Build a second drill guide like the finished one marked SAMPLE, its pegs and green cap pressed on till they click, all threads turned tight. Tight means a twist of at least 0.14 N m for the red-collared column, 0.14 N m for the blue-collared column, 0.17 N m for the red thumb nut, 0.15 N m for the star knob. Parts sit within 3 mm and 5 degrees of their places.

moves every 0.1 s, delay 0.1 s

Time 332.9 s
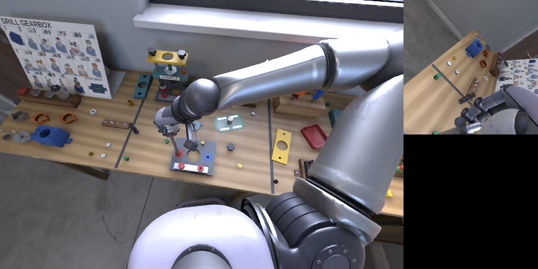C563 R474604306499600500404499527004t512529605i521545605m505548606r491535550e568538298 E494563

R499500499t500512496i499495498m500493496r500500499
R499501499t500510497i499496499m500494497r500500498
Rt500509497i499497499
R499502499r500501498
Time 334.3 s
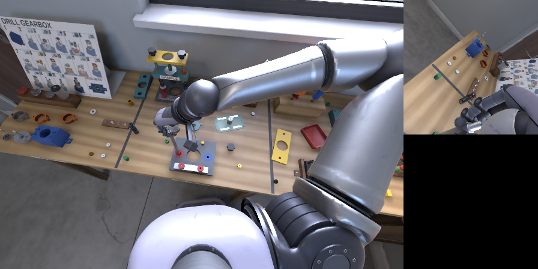C563 R474604306499600500404499527003t513531604i521544605m505548605r491536548e568538298 E494563

R508501497t502516494
R510501496
R508501497500508500500m499491496
R505501498500520499500t501514495i498495498e499494497
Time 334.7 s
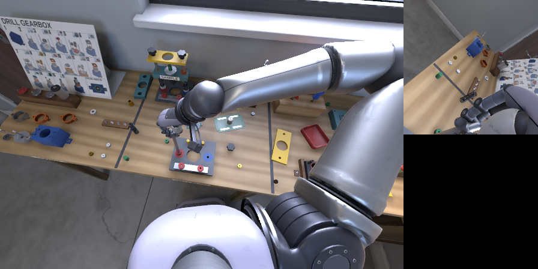C563 R477604305499600501404499527003t513530604i520544605m506548605r491536547e570539297 E494563

R502501499500530499500t500513495i499496498m499492496
R500501499500535499500t500513496
R499501500500538500500
R498501500500539500500t501516494i498495498m500491496
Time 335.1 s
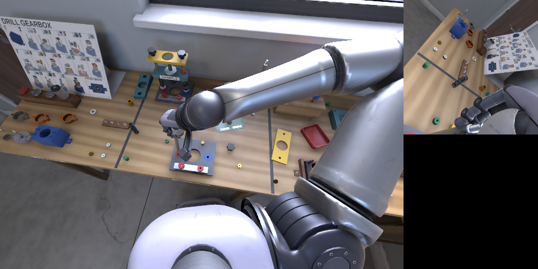C563 R478604305500600500416500555003t513530604i520544605m505547605r491536547e569536297 E494563

R498501501500539501500t501517494
R498501500501538500500t502516494i499496499e466488507
R499501500501530500500t502515495m500491496
R499501500501519500500t502514495i499497499m500492496
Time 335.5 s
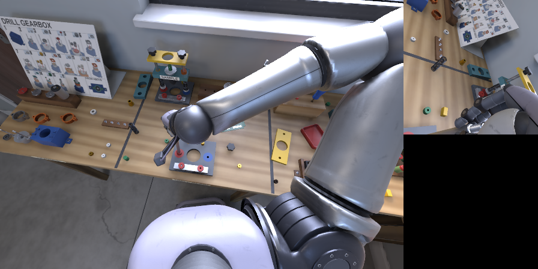C563 R478604305500600501445500584003t512530604i520544605m505548605r491536547e561531298 E494563

Rt501512496m500492496
Rt501508497i499498499m500493497
Rt500506498i500499499m500494497
Rt500505499i500499500m499495498r500500501
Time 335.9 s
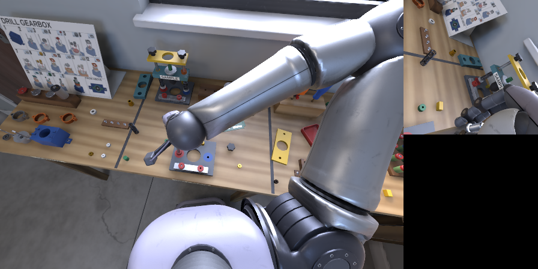C563 R478605305500600501455499590004t513530604i520545605m506548606r491536547e556530299 E494563

R499499499r500499502
R498499500t501510497i499497499m499493497r500500501
R497499501499500500500t501508497m500494497
R495500502t500506498i499498499m500495498
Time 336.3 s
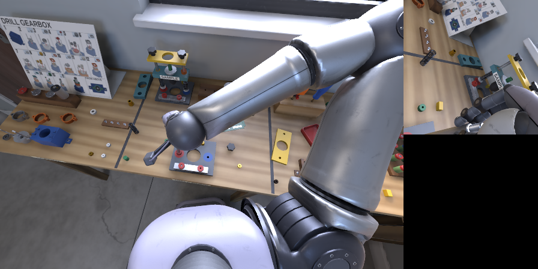C563 R478605305500600501456499590003t513530605i521545606m505548605r491536548e556530299 E494563

R494500502t500505499r500500501
R494501502i499498500r500499501
R495501502t500506498
R498502502500511499500t500504499i498494499m501497499r500499501
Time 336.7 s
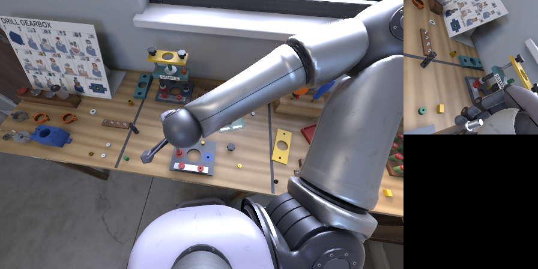C563 R476605306500600500456500590003t513531605i521547606m504547605r491535549e555530300 E494563

R499502501500525500500i499496498r500500501
R498502501500544500500t500504499r500500502
R498502501500560500500t500504499i499496498m500499499
R499501501500571500500t501504499i499498500r500499502
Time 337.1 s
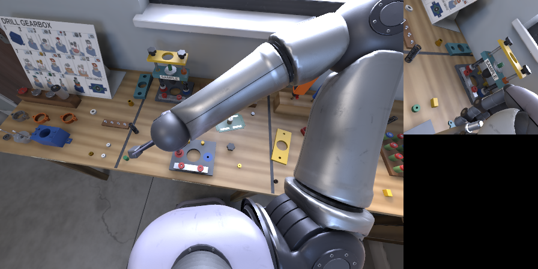C563 R475605306500600500483500599004t511529605i521545606m506547605r491535550e548529300 E494563

R500501500501577500500i499499500r500499502
R500501500501579499500t503504499
R500500500501580499500m500498500
R500500499500580499500r500500501
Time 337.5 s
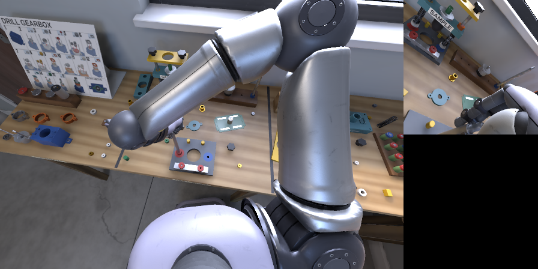C563 R476606307499600499561501579005t511528605i520544606m505547605r491534553e529528300 E494563

R501499499500579499500
R501499499500579499500
R501499499500578499500
R500500499500579499500
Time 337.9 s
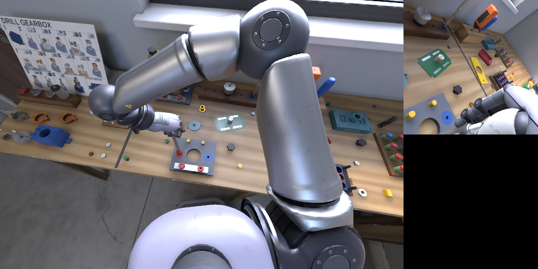C563 R476606307500600500600500504005t512528605i520544606m506548606r491534553e520532301 E494563

R500499498500579499500
R500499498500579500500
R499499498500579500500e541517517
R500499499500579500500e556528521
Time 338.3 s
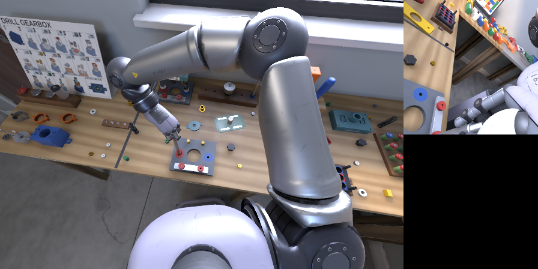C563 R476606306500600500568500427005t512528605i520544606m506548606r491534553e522535303 E494563

R500499499500579500500e566532518
R500499499499579500500e570529510
R499499499499579500500
R499499499499579500500
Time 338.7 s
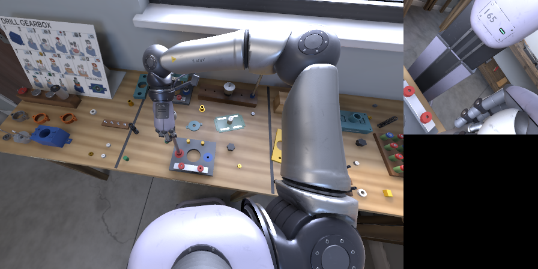C563 R476606306500600501488501401005t513529605i520544606m506549606r491534553e541544309 E494563

R498499499499579500500
R498499499499572500500
R498499499499562501500
R499498500500544501500
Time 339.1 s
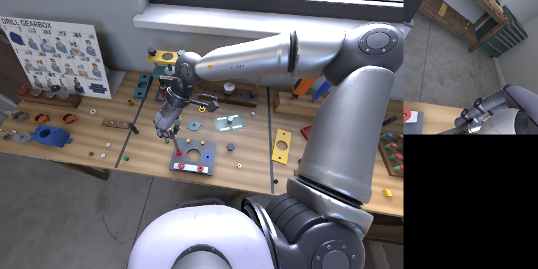C563 R476606306501600500419501442005t513529605i520544606m506549607r491534553e558540304 E494563

R499498500500526501500
hold
hold
hold
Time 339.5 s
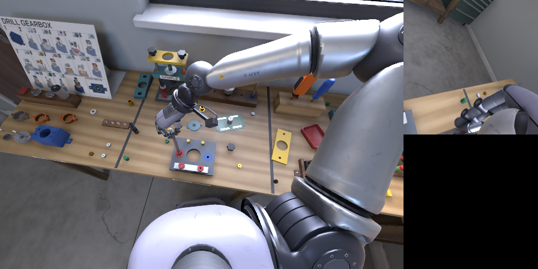C563 R476606306500600500405500469005t513529605i520544606m506549607r491534553e562533298 E494563

hold
R499500500m499496498
Rt500501500m500498499
Rt500499500i500501500m500501500
Rt500498500i500502500m500502500
Rt500497500i500504500m500503500
Rt500496500i500504500m500504500
Rt500492500i500512500m500508500r500500501
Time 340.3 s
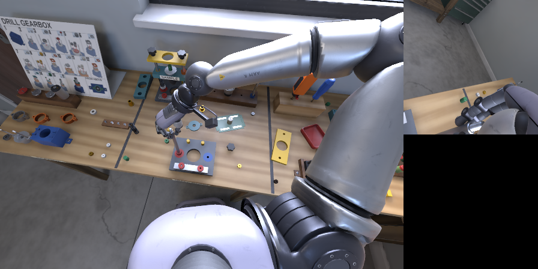C563 R476606306500600500405500469009t513528605i520547606m505551607r491534553e562533298 E494563

Rt500495500i499511499m500506499
Ri500507500m500503499r500500502
Ri500502500
hold
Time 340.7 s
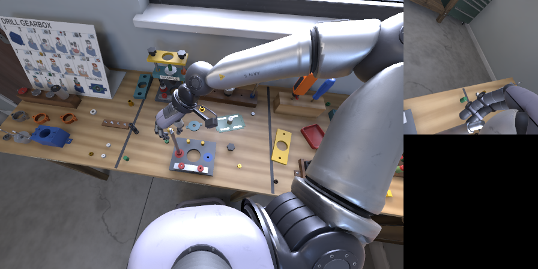C563 R476606306500600500405500469023t513522605i520558605m506558606r491534554e562533298 E494563

R499500500500490500500
R499500500500475500500
R499500501500456500500
R499500501500440500500
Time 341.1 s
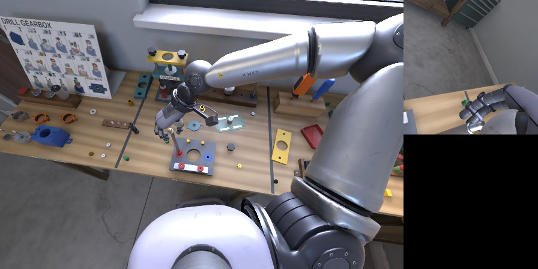C563 R476606306500600500408500461024t513521605i520558606m506558606r491534555e562535300 E494563

R499500500500430500500
R498499499499424500500
R499499499499422500500
R499499499499421500500
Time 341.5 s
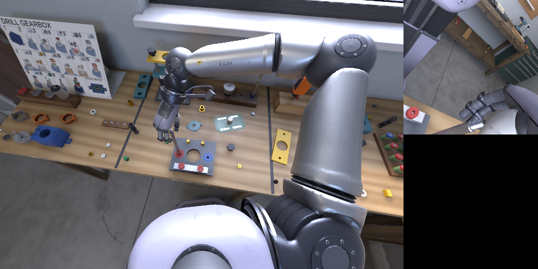C563 R476606306500600501455501411024t513521605i520558606m506558606r491534555e552545308 E494563

R499499499499421500500
R499499498499421499500
R499499498500422499500e452492494
R499499498500422499500e455471483
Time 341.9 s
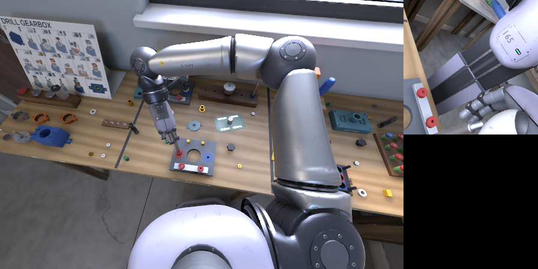C563 R476606306499600500539501408024t513521605i520558606m506558606r491534555e534549311 E494563

R500499499500422499500e461456474
R501499499500421499500e469451469
R501499499500421499500e482457472
R501499499500421499500
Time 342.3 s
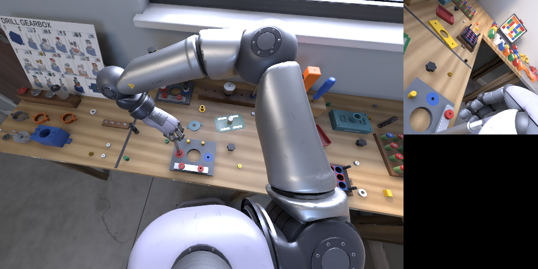C563 R476606306499600501595501469024t513521605i520558606m506558606r491534555e521538305 E494563

R501499500500421499500
R500499500500422499500
R500499500500422499500
R500499499500422499500
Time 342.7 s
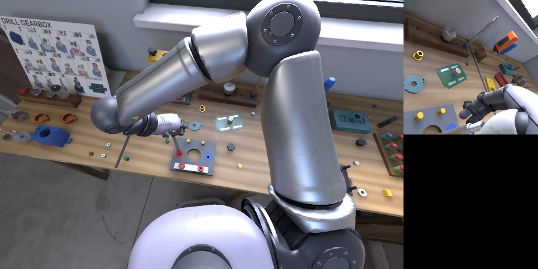C563 R476606307499600500585500552024t513521605i520558606m506558606r491534555e522529300 E494563

R500499499500421499500
R499499498500421500500
R499499498500421500500
R500499498500421500500
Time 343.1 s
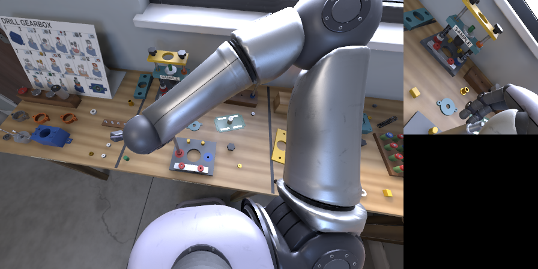C563 R476606307500600499516501599024t513521605i520558606m506558606r491534555e537527300 E494563

R500499499501422500500
R500499499501423500500e563517490
R500499499501429501500e545509487
R499499500501438502500
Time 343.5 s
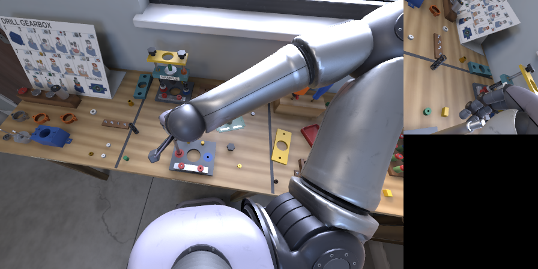C563 R476606306502600499436502576024t513521605i520558606m506558606r491534555e559532299 E494563

R497497501501455503500
hold
R498498501501488501500
hold
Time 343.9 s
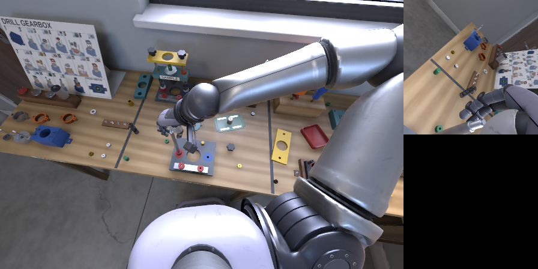C563 R476606306500600499405500531024t513521605i520558606m506558606r491534555e567534297 E494563

R499500499501498500500
hold
hold
Rt500502500i500498500m500498500
